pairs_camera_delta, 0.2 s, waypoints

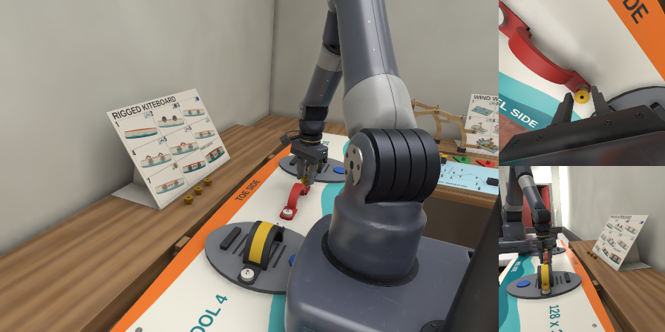R 178 39 958, -3 91 41, -60 -35 72, 36. Base. Camera 477, 3 -91 -42

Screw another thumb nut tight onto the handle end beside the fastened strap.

position x=+0 y=+1 z=+1 rotation rx=+1.1 ry=-38.3 rz=-17.5 grip=-6 | base forward=+0 left=+1 turn_left=+0.0
